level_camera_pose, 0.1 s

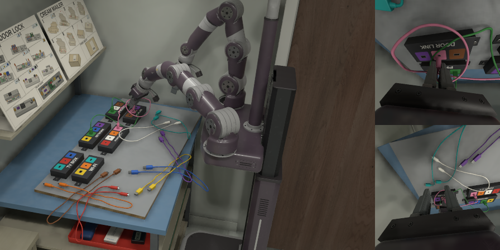R -9 868 1806, -24 97 7, -27 1 -96, 36. L -222 989 1856, -40 87 28, -59 -1 -81, 11. Base. Camera 1074, 3 51 86, 100 -6 0
R498717702476597507473501404036 L445747714460587528441499419011 B500500500

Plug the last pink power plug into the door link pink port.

R498717701 L444748714460587528441499419002
